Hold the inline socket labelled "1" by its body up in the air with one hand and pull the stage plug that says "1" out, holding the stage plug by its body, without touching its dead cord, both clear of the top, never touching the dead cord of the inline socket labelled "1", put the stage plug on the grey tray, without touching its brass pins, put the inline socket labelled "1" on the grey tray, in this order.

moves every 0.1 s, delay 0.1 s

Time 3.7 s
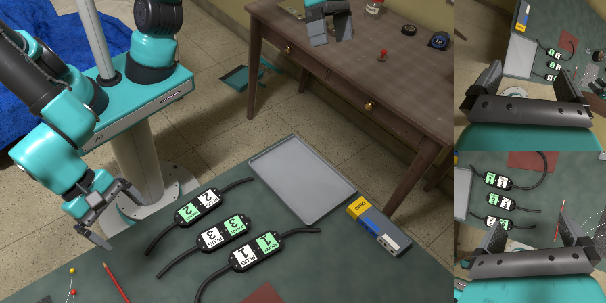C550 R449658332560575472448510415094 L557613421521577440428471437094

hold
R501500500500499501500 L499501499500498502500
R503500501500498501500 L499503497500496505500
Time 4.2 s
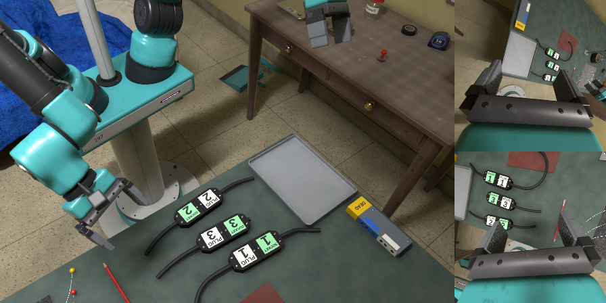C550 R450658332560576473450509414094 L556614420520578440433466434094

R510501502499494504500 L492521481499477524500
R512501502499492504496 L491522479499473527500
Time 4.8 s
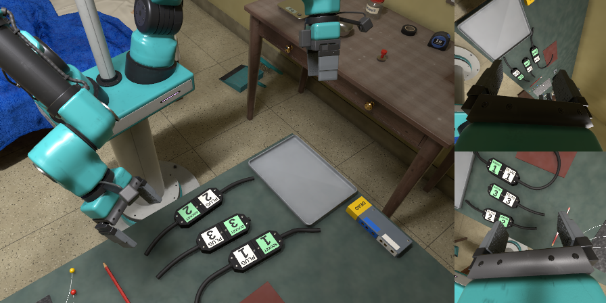C550 R458659334556580481465503406090 L550628407506585448507447415091

R514501503499491504500 L490523478504470526500
R514501503500491504500 L490522479505469525500
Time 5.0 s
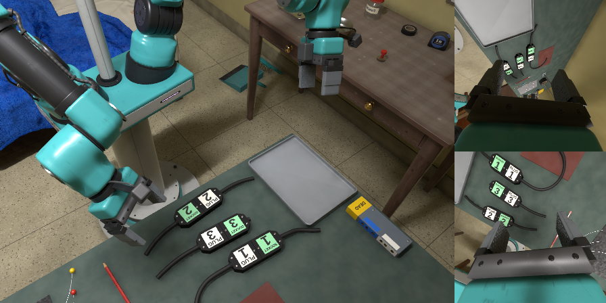C550 R462659335555582484471501404087 L548634402500587451536454419087

R514501503500490503500 L491523478506468525500
R514500503500490502500 L491523478507469524500
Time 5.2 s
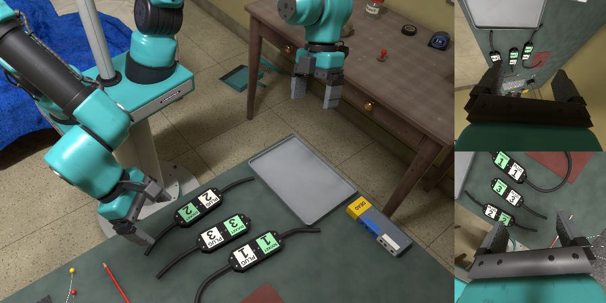C550 R465659335554584488478500402087 L546639397494589454562467429087

R515500503500490502500 L490523478507469523500
R515500503500490502496 L490523479508468522496
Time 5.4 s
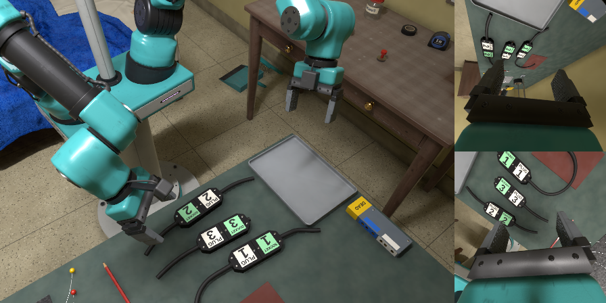C550 R468659336553584492486500401087 L544644392489590457582483445087

R514500503500490502500 L491523478509467523500
R513501503501490501500 L491523478509468522496
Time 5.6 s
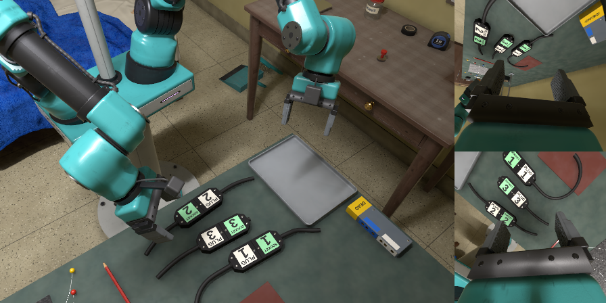C550 R470659337552585495492500400083 L542648389485590459592497461085

R514500503501490501500 L491523478510468521500
R515501503501490501497 L491523477511468521500
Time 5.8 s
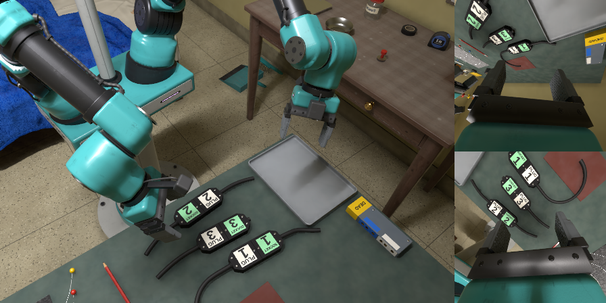C550 R474659337552586501501500400083 L540654382479590461598519491081

R514500504501490500500 L491522478512468521500
R514500503501490499500 L490523478513467521500
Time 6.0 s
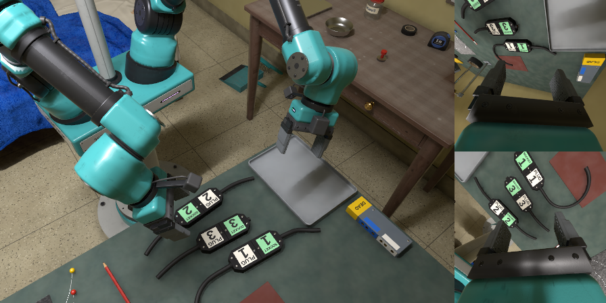C550 R477660338551586505509501400080 L538659378474589463593534516081

R514500503500490499500 L490523478513468520500
R514501503501490499500 L491523477514468520496
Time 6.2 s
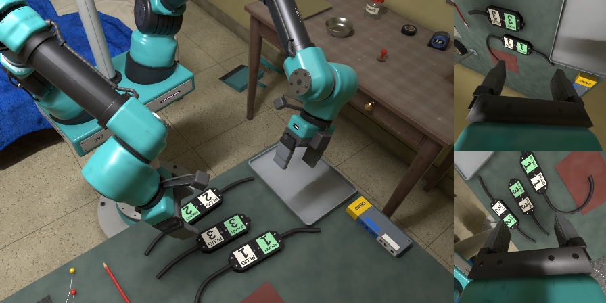C550 R480660339551586509516501401080 L536664373469588465579545542081

R514501503501490499500 L491523477515468520500
R513500503501490499496 L490523478515469519500
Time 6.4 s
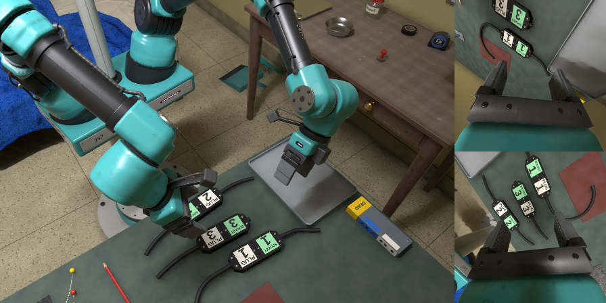C550 R483660340550585514524502403080 L534669368463587467559549564077

R513500504501490498500 L490524477516468519500
R513500503501490497500 L490523477517468519497
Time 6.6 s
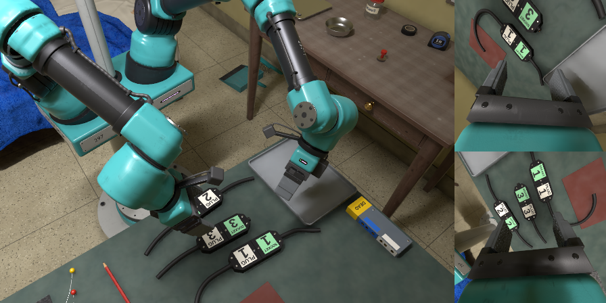C550 R486660340550585517530502405076 L532673364460586468541548577077

R513500502501490497500 L491522478516470518500
R513500503501491497500 L491522478516472517500
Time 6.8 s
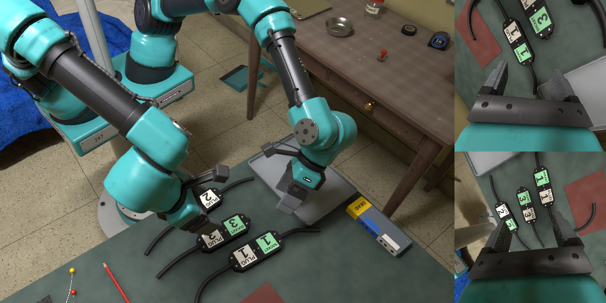C550 R489660341550583522539501408076 L529679358454583469507539592074

R512499503501491497500 L492520479516473516500
R512500503502491497497 L493518481515476515500
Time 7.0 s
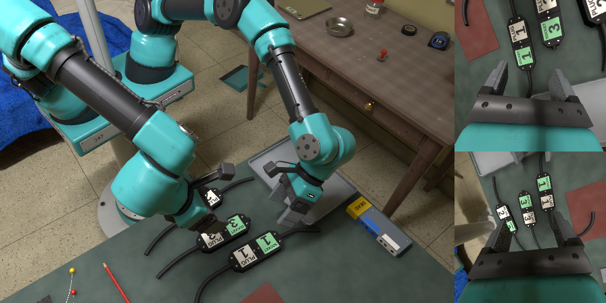C550 R492660342551582526545501411076 L528684353450581469483526595074

R511500502501492497500 L494516484512479513500
R509500502501493497500 L495514487510483510500
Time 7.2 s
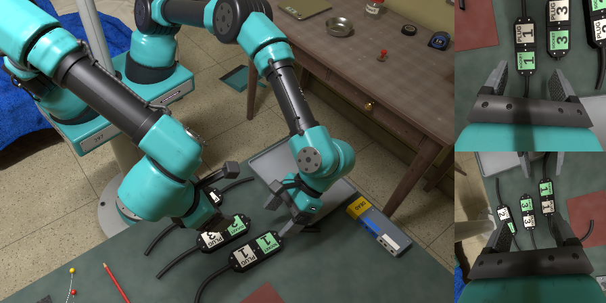C550 R495660342550581531551501414073 L526687349447579469464513593074

R507500502501495498500 L496509491507489507500
R505500501501496498500 L498505495504494504500
